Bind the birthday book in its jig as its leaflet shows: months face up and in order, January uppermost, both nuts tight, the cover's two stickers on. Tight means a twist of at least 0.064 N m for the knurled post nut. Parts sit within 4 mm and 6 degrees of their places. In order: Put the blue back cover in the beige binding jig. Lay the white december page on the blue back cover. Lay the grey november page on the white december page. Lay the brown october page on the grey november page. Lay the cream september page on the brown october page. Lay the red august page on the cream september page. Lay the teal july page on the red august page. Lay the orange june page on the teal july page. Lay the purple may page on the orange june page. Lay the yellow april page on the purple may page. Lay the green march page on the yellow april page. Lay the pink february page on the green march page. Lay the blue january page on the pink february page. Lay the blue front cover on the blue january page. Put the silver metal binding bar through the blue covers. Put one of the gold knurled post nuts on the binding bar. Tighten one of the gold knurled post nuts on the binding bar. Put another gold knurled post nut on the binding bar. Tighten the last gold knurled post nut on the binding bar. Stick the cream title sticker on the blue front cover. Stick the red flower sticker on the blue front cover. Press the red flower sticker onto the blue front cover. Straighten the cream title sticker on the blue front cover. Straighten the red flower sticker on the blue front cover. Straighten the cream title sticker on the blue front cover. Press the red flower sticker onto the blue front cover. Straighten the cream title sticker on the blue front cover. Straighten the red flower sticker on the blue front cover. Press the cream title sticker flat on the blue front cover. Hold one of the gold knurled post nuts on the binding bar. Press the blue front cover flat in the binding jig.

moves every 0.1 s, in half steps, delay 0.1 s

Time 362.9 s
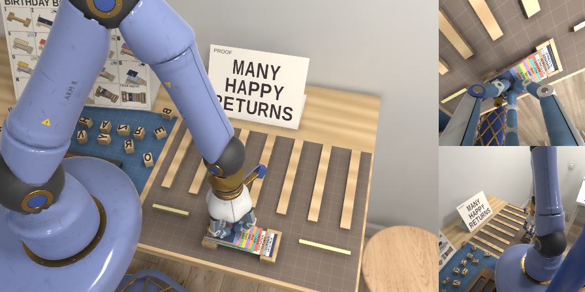C552 R492713362500600500522500402011t500486647i512507646m488507646e459576373

R491488501
R487490501
R492490499
R496492498
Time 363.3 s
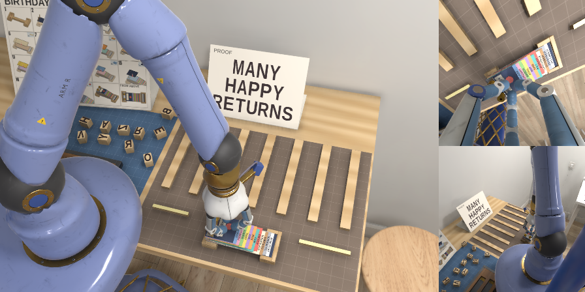C552 R490710362500600500522500402011t500486647i512507646m488507646e456574373

R498496499
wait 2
Ri502501500m498501500
hold
Ri504502502m496502502
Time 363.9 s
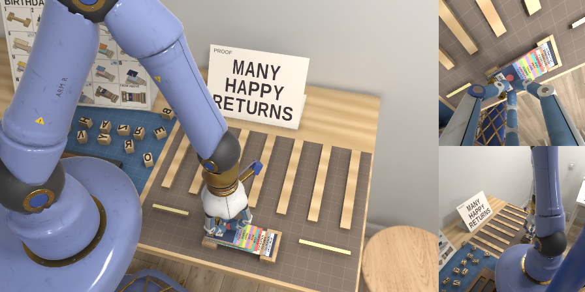C552 R489709362500600500522500402013t500486647i513507646m487507646e455574373

Ri504502502m496502502
Ri504502502m496502502
Ri504503502m496503502
Ri504503502m496503502
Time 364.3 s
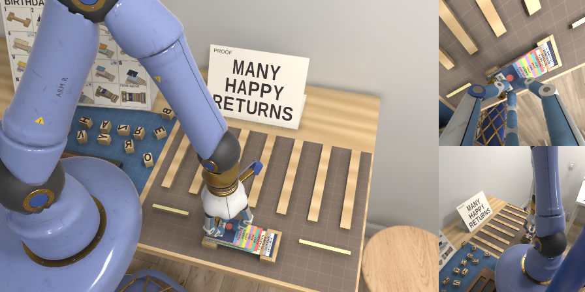C552 R489710362500600500522500402019t500486647i517510648m483510649e455574373

Ri504503502m496503502
Ri504502501m496502501
Ri504502501m496502501
Ri504502501m495502501
